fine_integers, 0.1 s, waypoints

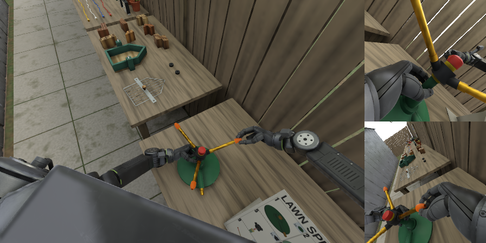R 469 -91 206, -45 76 -46, 89 35 -29, 7, tips 11 30 104, 21 50 105, 4 48 104, -8 36 47, -18 35 43. L 390 38 99, -20 -98 -4, -98 20 -1, 16, tips 13 -25 104, 19 -53 105, 5 -53 105, -9 -36 47, -18 -35 43. Base. Camera 121 20 769, 52 19 -83, 33 -94 0
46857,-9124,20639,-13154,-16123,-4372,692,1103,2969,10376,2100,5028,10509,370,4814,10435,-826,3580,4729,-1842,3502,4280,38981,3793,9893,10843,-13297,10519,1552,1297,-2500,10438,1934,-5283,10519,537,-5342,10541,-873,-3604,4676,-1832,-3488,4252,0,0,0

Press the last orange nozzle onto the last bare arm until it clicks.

46141,-8079,20151,-13129,-16135,-4318,0,1467,4942,9608,1863,3975,10132,407,3899,10007,-839,3510,4700,-1792,3420,4341,38951,3859,9898,10785,-13400,10482,108,1569,-4380,9804,1773,-3997,10022,516,-4432,10134,-884,-3626,4644,-1799,-3487,4254,-4,-8,-3
